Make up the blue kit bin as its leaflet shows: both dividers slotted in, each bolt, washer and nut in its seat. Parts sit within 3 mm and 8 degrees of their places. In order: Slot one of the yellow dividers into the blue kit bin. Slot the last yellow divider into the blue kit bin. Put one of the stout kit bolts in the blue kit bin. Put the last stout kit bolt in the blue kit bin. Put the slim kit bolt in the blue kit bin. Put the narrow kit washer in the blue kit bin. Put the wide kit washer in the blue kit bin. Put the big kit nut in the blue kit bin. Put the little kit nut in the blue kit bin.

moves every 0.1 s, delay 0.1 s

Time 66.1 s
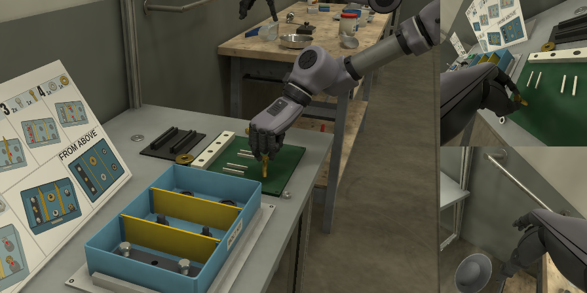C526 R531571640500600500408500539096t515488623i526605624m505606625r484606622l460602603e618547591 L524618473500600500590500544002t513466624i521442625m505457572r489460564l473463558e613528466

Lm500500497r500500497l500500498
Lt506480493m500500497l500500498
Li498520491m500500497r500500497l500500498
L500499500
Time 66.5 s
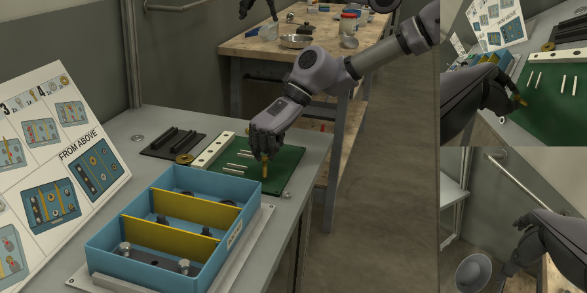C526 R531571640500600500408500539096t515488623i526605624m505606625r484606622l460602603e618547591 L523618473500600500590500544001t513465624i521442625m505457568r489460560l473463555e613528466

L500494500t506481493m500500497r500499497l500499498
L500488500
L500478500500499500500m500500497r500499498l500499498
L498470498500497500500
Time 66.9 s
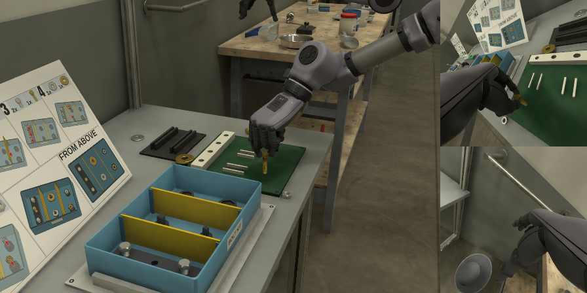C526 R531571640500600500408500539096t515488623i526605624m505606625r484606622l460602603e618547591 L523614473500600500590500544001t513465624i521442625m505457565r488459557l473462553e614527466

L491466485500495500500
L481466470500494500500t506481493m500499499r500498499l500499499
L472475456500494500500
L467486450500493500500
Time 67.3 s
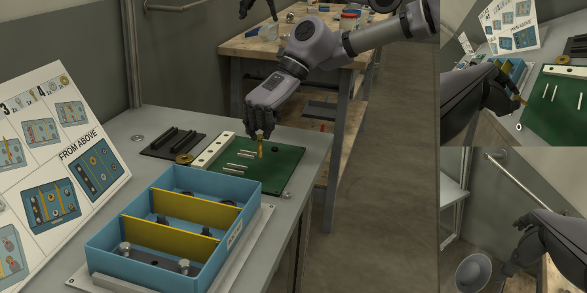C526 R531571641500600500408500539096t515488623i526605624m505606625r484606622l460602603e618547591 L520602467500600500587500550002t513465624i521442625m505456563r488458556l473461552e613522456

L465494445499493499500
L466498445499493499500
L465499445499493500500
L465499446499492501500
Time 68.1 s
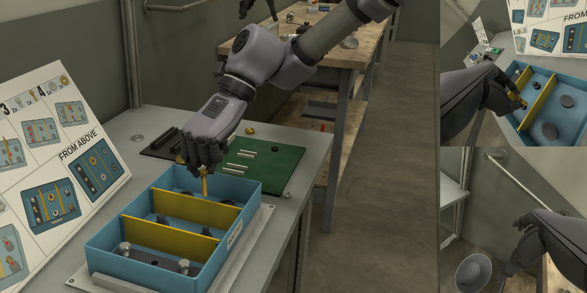C526 R531571640500600500408500539096t515488623i526605624m505606625r484606622l460602603e618547591 L489599420500600501574499567002t514466624i521442625m505456563r488457556l472461551e572501416

L466503447499493500500
L468507450499493500500
L475515459499494501500
L483523473499495501500
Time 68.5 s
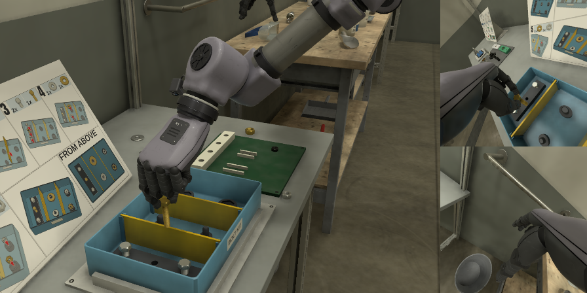C526 R531571640500600500408500539096t515488623i526605624m505606625r484606622l460602603e618547591 L475600398500600501567499574002t514466624i521442625m505456563r488457556l472461551e561504417

L493525487499497500500
L498520498
L501512501
hold
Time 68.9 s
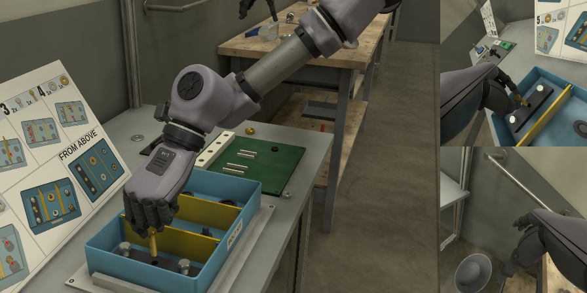C526 R531571640500600500408500539096t515488623i526605624m505606625r484606622l460602603e618547591 L472609393500600500564500577002t514466624i521442625m505456563r488457556l472461551e556517427

hold
Lt506481493m500499500l500499499
hold
hold
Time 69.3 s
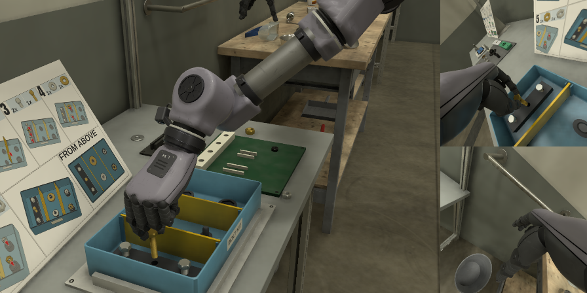C526 R531571640500600500408500539096t515488623i526605624m505606625r484606622l460602603e618547591 L472609393500600500564500577002t514466624i521442625m505455563r488457556l472460551e556518428

L500502501499497501500
L500504501499495502500
L501505502499494502500
L500504501498495502500
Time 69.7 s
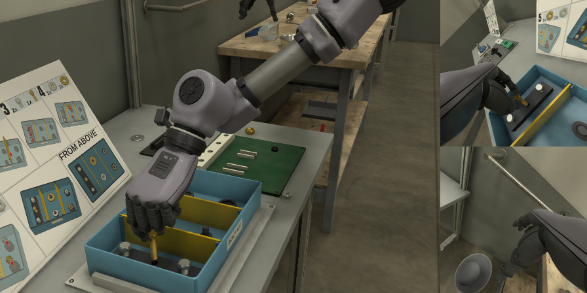C526 R531571640500600500408500539096t515488623i526605624m505606625r484606622l460602603e618547591 L472611393498600499561502579003t515466624i521442625m505455563r488457556l472460550e557519429

L500505500
L500507500
L500509500
L500512500
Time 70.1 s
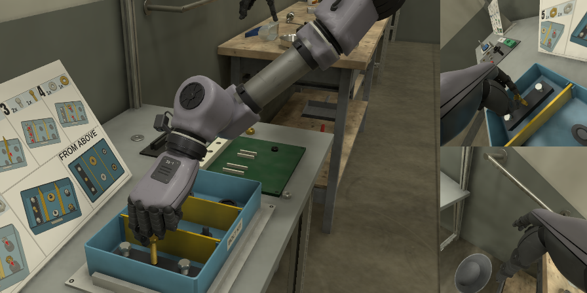C526 R531571640500600500408500539096t515488623i526605624m505606625r484606622l460602603e618547591 L472613393497600497558504581003t515466624i521442625m505455563r488457556l472460550e556522432

L500512500
L500509500
L500504500
hold
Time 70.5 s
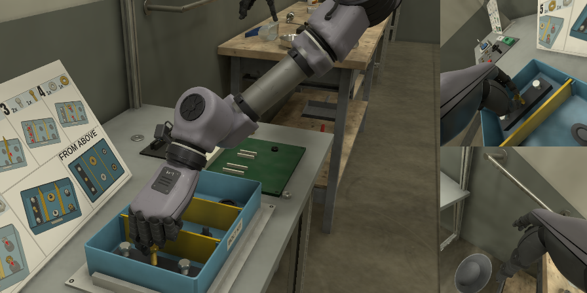C526 R531571640500600500408500539096t515488623i526605624m505606625r484606622l460602603e618547591 L472617393497600497558504581003t515466624i521442625m505455563r488457556l472460550e554526436

hold
hold
L500500500
Lt503490497i499511496
Lt499500500i500501500
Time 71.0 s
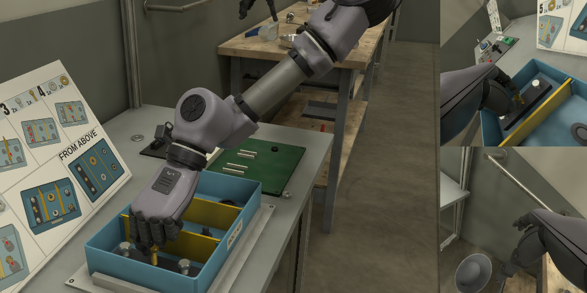C526 R531571640500600500408500539096t515488623i526605624m505606625r484606622l460602603e618547591 L472617393497600497558504581003t515466624i521442625m505455563r488457556l472460550e554526436

Lt500501500i500499500
hold
Lt501500500i500499500
Lt501501500
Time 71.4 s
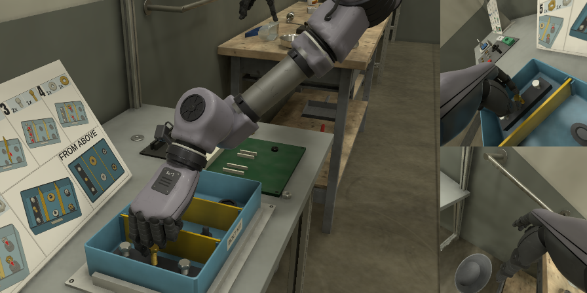C526 R531571640500600500408500539096t515488623i526605624m505606625r484606622l460602603e618547591 L472617393497600497558504581006t514468624i522440626m505455563r488457556l472460550e554526436

Lt500504500i500496500
Lt500505499i500495499
Lt500503500m500500501r500501501l500500501
Li500498500m500501505r500502505l500501504
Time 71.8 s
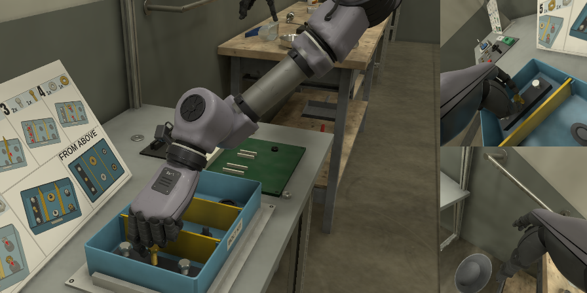C526 R531571640500600500408500539096t515488623i526605624m505606625r484606622l460602603e618547591 L472617393497600497558504581010t515471624i522437626m505455563r488457556l472460550e554526436

L500497500m500502507r500503506l501502506
L500492500m500502508r500502507l501502506
L500484499m500500506r500501505l500502505
L500477499m500500504r500500504
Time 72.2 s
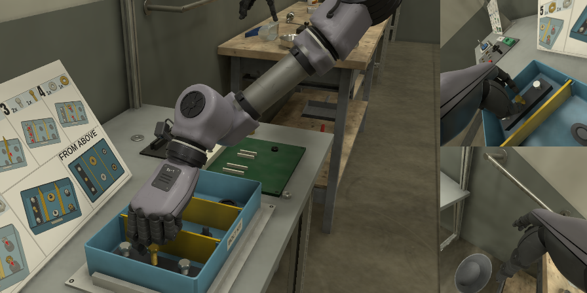C526 R531571640500600500408500539096t515488623i526605624m505606625r484606622l460602603e618547591 L472615393497600497558504581012t515472624i522435626m505457571r489460563l473462557e555525435

L500476499
L500482500l500500501
L500490501m500500501r500500501
hold
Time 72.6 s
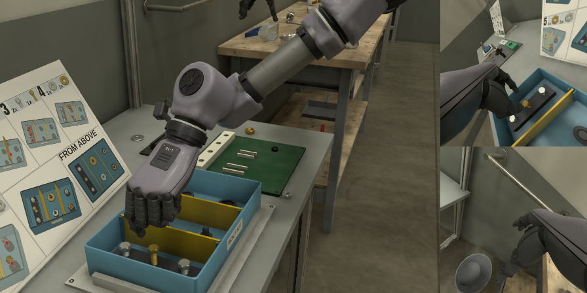C526 R531571640500600500408500539096t515488623i526605624m505606625r484606622l460602603e618547591 L472607393497600497558504581012t515472624i522435626m505457574r489460565l473463559e558517427

hold
hold
Lt500501501i500498501m500500501
Lt500510502i501488502m500499511
Lt500524502i502476502m500486534
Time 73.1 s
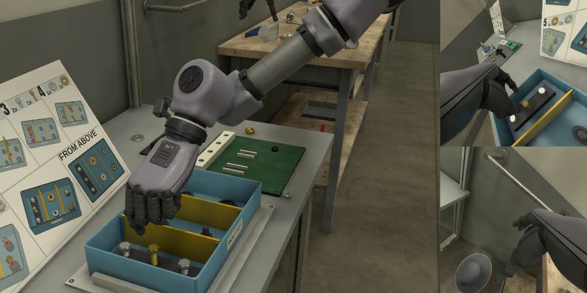C526 R531571640500600500408500539096t515488623i526605624m505606625r484606622l460602603e618547591 L472606393497600497558504581013t515473625i522433626m505457575r489460566l473462559e558516426

Lt500534499i503466499m500463547
Lt500531497m500442539
Li502483496m500455518
Lm500473502
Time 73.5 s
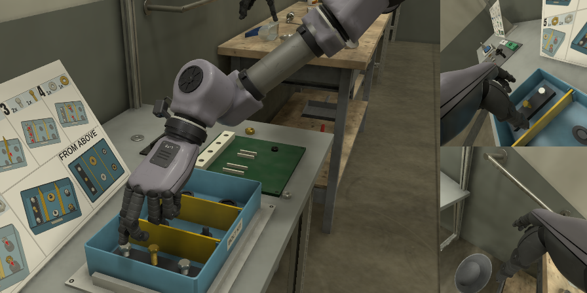C526 R531571640500600500408500539096t515488623i526605624m505606625r484606622l460602603e618547591 L472606393497600497558504581086t515507624i525399626m505413626r489460566l473462559e558516426

Lm500488499
hold
Lt500496501i500498499m500500501
L499496503500501500500t500492501i500501500m500508500
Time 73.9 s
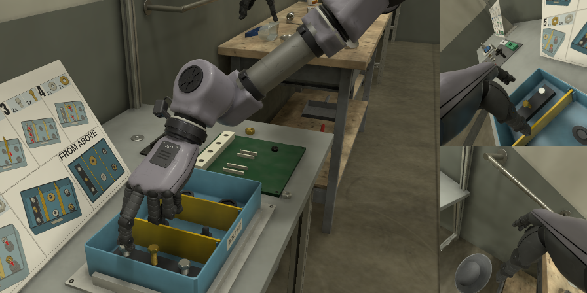C526 R531571640500600500408500539096t515488623i526605624m505606625r484606622l460602603e618547591 L472606393497600497558504581096t515512623i525399626m505395625r489460566l473462559e558516426

L498491508500502500500t500489501i500504500m500511500
L495490521500506500500t500489500i499506499m500511499
L492493538500511499500t500489500i500504498m500510500
L489496553500515499500t500489500m500511500
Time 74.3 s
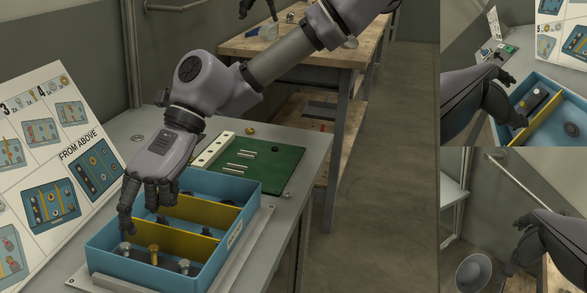C526 R531571640500600500408500539096t515488623i526605624m505606625r484606622l460602603e618547591 L471603399497600497563504578078t515499624i525407627m505407625r489460566l473462559e559514424

L486498562501517499500t500489500i500504499m500511500
L485500566501518499500t500489500i499507500m500511500
L485500567501519500500t500495500i499510500m500505500
L485500568500519500500t500497500i499511500m500505500
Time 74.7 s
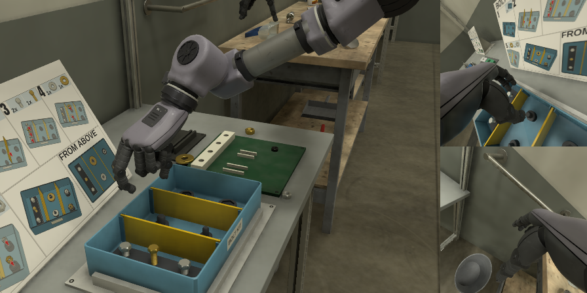C526 R531571640500600500408500539096t515488623i526605624m505606625r484606622l460602603e618547591 L465602425498600498580503560055t515486624i524413625m505420625r489460566l473462559e561520430

L486500565500518499500t500497500i500505500
L485500567501518499500i500505500
L486500565501518500500i500501500
L486500565500519500500t501491499i500506500m500505499r500500498l500500499
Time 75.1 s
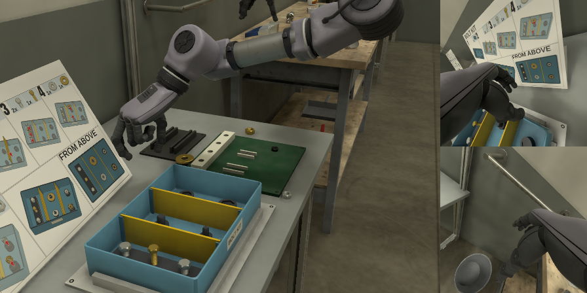C526 R531571640500600500408500539096t515488623i526605624m505606625r484606622l460602603e618547591 L459602453498600499593502537046t515483624i523421625m505423625r489460566l473462559e561533444

L485500566500519499500t500499500i500502500m500501500r500501500l500500501
L485500567501518499500t500494499i500504499m500503499r500500499l500500499
L485500567501518499500t499504501i500499500m500497501r500500501l500500501
L486500567500519499500
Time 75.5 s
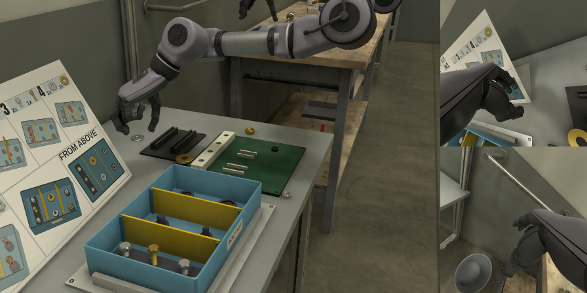C526 R531571640500600500408500539096t515488623i526605624m505606625r484606622l460602603e618547591 L453602481499600499599502511038t515479624i523425625m505426625r489460565l473462559e558543463

L485500566500519500500
L485501565501518500500t500502500
L485504566501519499500
L486512563500518499500
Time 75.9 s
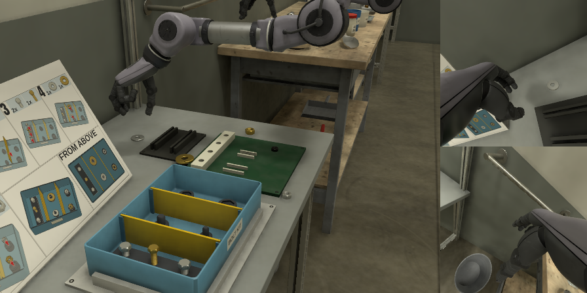C526 R531571640500600500408500539096t515488623i526605624m505606625r484606622l460602603e618547591 L447603509499600500599501484044t515483625i523423625m505423626r489460566l473462560e551547485

L487522559500518500500
L491533545501517500500
L495541524501515500500
L499539506500511500500
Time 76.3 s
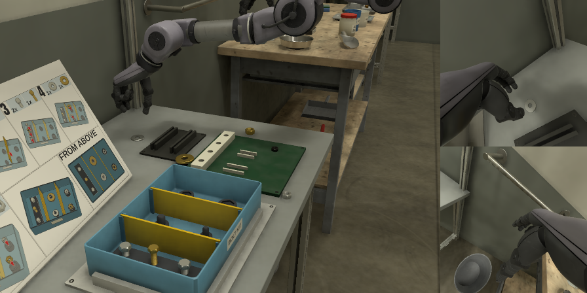C526 R531571641500600500408500539096t515488623i526605624m505606625r484606622l460602603e618547591 L442613531500600500591500459045t515483625i523423625m505423626r489460566l473462560e541544502

L501530499500506500500
L500516498
L500506499
L500501499
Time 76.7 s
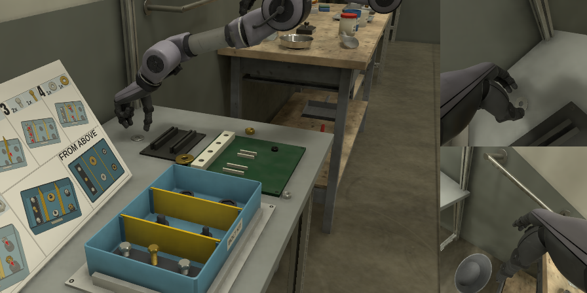C526 R531571640500600500408500539096t515488623i526605624m505606625r484606622l460602603e618547591 L442623531500600500588500452045t515483625i523423625m505423626r489460566l473462560e534542504

L501501499
hold
L500503499
L500506498500501500500
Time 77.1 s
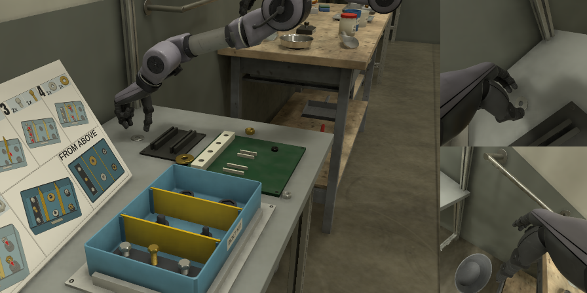C526 R531571640500600500408500539096t515488623i526605624m505606625r484606622l460602603e618547591 L442624531500600500588500452045t515483625i523423625m505423626r489460566l473462560e534542504

L500510498
L499512498
L500512499
L500508500
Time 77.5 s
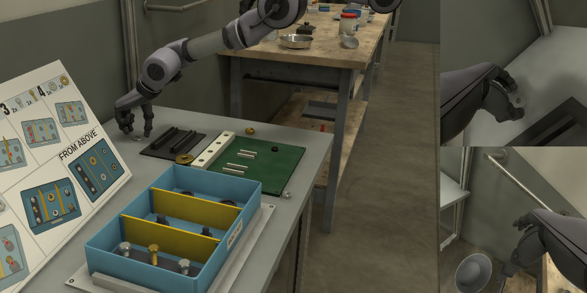C526 R531571640500600500408500539096t515488623i526605624m505606625r484606622l460602603e618547591 L442627530500600500587500452045t515483625i523423625m505423626r489460566l473462560e532541504

L500505500
hold
hold
Lt500499500m500501500
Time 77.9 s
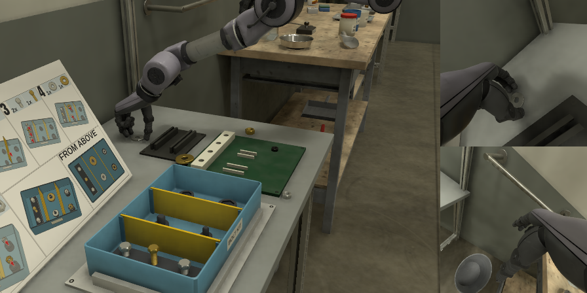C526 R531571640500600500408500539096t515488623i526605624m505606625r484606622l460602603e618547591 L442630530500600500588500452045t515483625i523423625m505423626r489460566l473462560e530540505

Lt500495500i500504500m500504500
Lt500492500i499507500m500508500
Lt500489500i499510500m500510500
Lt500489500i499511500m500511500
Lt500488500i499511500m500511500
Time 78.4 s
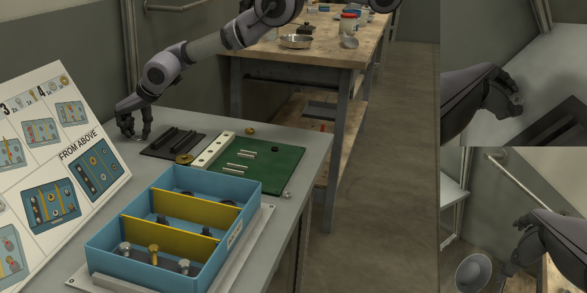C526 R531571640500600500408500539096t515488623i526605624m505606625r484606622l460602603e618547591 L442630530500600500588500452029t515475625i522431626m505432626r489460566l473462560e530540505

Lt501497499i500502499m500502499
Lt501496498i500500499m500502498r500500498l500500498
Lt501495497i500499499m500502497r500500497
L502501500t501494498l500500497
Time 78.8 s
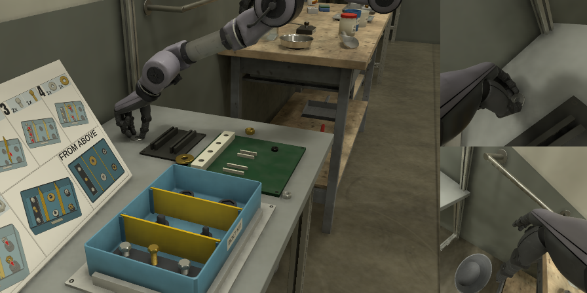C526 R531571640500600500408500539096t515488623i526605624m505606625r484606622l460602603e618547591 L442629530500600500588500452020t515470624i522437625m505434626r489460565l473462559e530540505

L501500500t501493498i500501499m500504498r500500497
L501499500t501492498i500502499m500505498r500500497l500500498
Lt501491498m500506498l500500498
Li500503500r500500497l500500498
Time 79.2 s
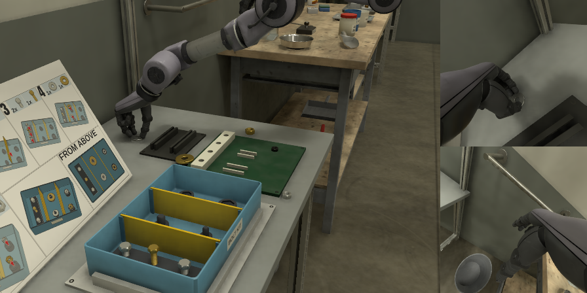C526 R531571640500600500408500539096t515488623i526605624m505606625r484606622l460602603e618547591 L442629530500600500588500452020t515470624i522436624m505434625r489460561l473462556e531540505

Ll500500498
Lt501491497r500499497l500499498
L500496500i500503499l500499498
L500491500r500499498l500499498
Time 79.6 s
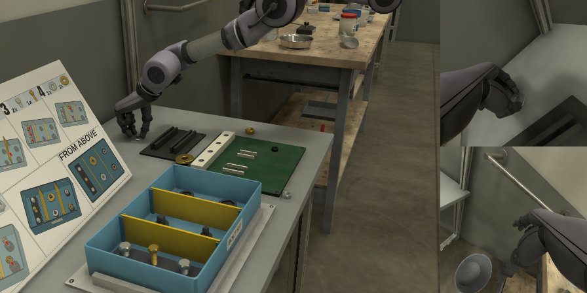C526 R531571640500600500408500539096t515488623i526605624m505606625r484606622l460602603e618547591 L442629530500600500588500452019t515469624i522436625m505433625r488459558l473462554e531541504

L500482500
L500472500500501500500
L503465490500503500500r500499499l500499499
L510461475500505500500t501489497i500504499m500507497
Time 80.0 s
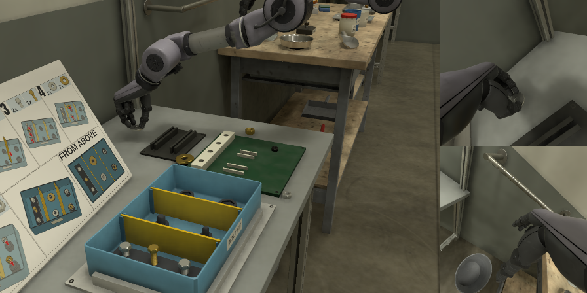C526 R531571640500600500408500539096t515488623i526605624m505606625r484606622l460602603e618547591 L442620530500600500587500451020t515469623i522436625m505434625r488459557l473461552e535542503

L518468458500506499500t502487496i500505498m500508497r500498499
L523480448501506499500t502486495i500506498m500509496l500499499
L525491441501506499500
L526497438500506500500
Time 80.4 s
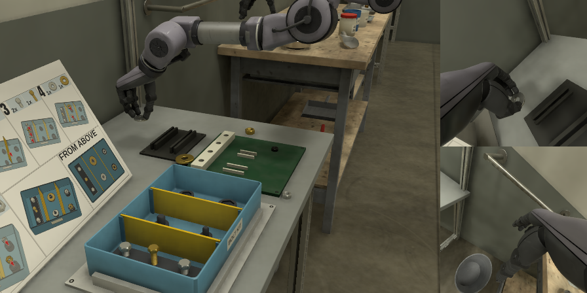C526 R531571640500600500408500539096t515488623i526605624m505606625r484606622l460602603e618547591 L450608513500600500583500444020t515469623i522436624m505434625r488457556l472460551e545546486

L526500438500506500500
L526500439501506499500
L526500439501505499500
L525500439500505500500
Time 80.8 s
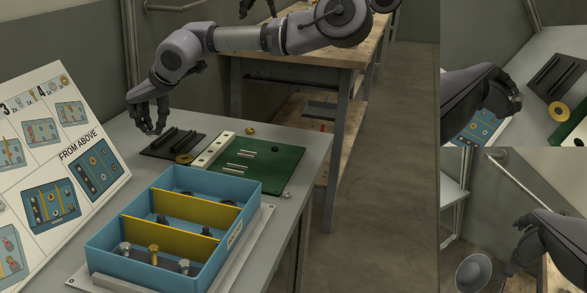C526 R531571640500600500408500539096t515488623i526605624m505606625r484606622l460602603e618547591 L461608487500600500578500437020t515469623i522436624m505434625r488457556l472460551e554540458

L526501439500506500500
L526500438500506499500t501487496i500505498m500507497
L526500438500506499500t501491498i500503499m500506498
L526500438500506500500t501489497i500504499
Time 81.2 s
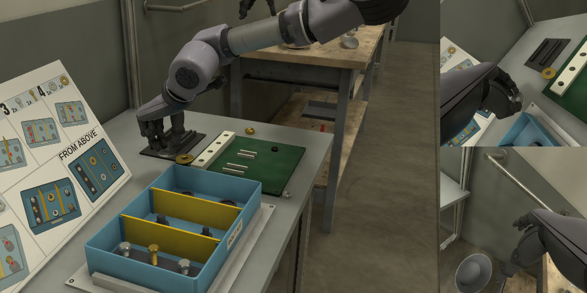C526 R531571640500600500408500539096t515488623i526605624m505606625r484606622l460602603e618547591 L471608462500600500572500431020t515469623i522436624m505434625r488457556l472460551e558524433

L527501438501505500500t501491498i500503500
L526500439501505499500
L525501440500505499500t501489497i500504499
L525502441500506499500t501488496i500505498m500507497
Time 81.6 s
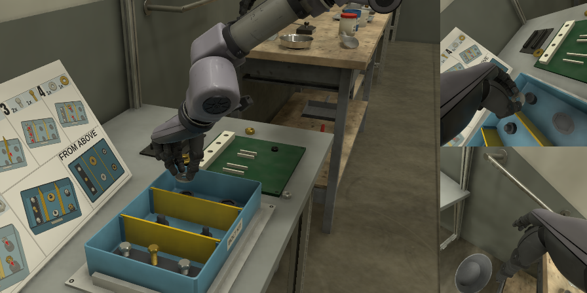C526 R531571640500600500408500539096t515488623i526605624m505606625r484606622l460602603e618547591 L482608436500600500567500425019t515469624i522436625m505434625r488457556l472460551e553503418

L523505447501505499500t501486495i500506498m500508497
L519508455501505500500
L513513470t501488497i500505499m500507498
L507516487500502499500t501490497i500504499m500506498
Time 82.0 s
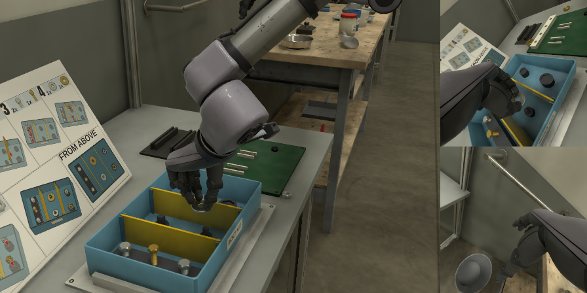C526 R531571640500600500408500539096t515488623i526605624m505606625r484606622l460602603e618547591 L491611415499600500561500421019t515469623i522436625m505434625r488457556l472460551e550500417

L502513498t501489497m500507498
L500506501t501490497m500506498
Lt501491498i500503499
L500500500
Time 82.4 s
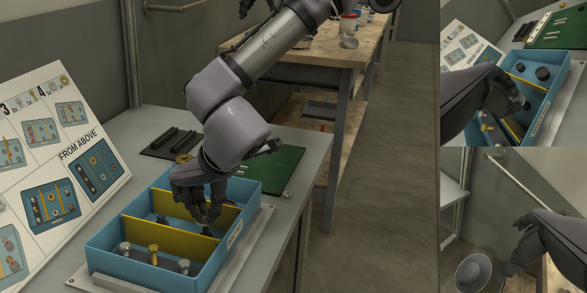C526 R531571640500600500408500539096t515488623i526605624m505606625r484606622l460602603e618547591 L492615413500600500560500420019t515469624i522436625m505434625r488457556l472460551e549507421

Lm500505498
L500501499
L500503498
L500504498500500501500
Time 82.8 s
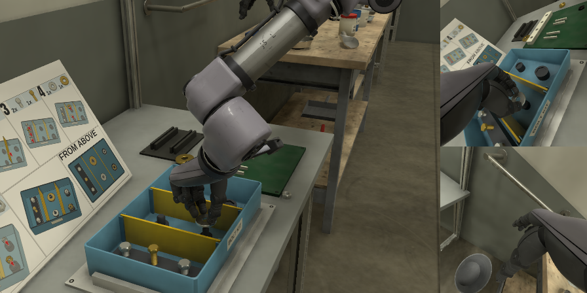C526 R531571640500600500408500539096t515488623i526605624m505606625r484606622l460602603e618547591 L492615413501600500560500420019t515469624i522436625m505434625r488457556l472460551e549507421

L500504498
L500505498
L500505500
L500507500
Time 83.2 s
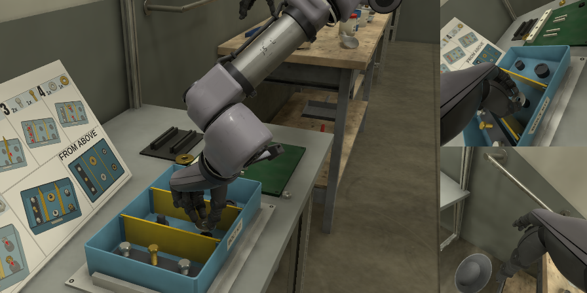C526 R531571640500600500408500539096t515488623i526605624m505606625r484606622l460602603e618547591 L492617412500600500560500420019t515469624i522436625m505434625r488457556l472460551e548509423

L499510499
L499511500
L500509501
L501505499
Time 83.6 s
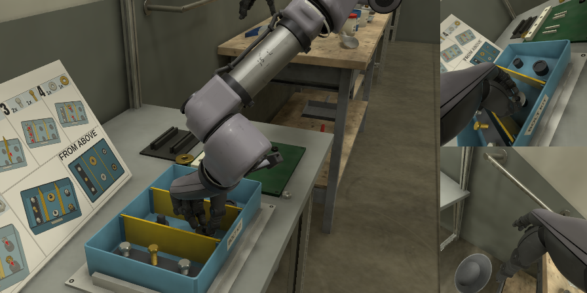C526 R531571640500600500408500539096t515488623i526605624m505606625r484606622l460602603e618547591 L492621412500600500560500420019t515469624i522436625m505434625r488457556l472460551e545514427

L500502500
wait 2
Lt501492497
Lt501494498i500502499m500504498r500501501l500500501
Lt500500499i500498500m500500499r500502504l500501504
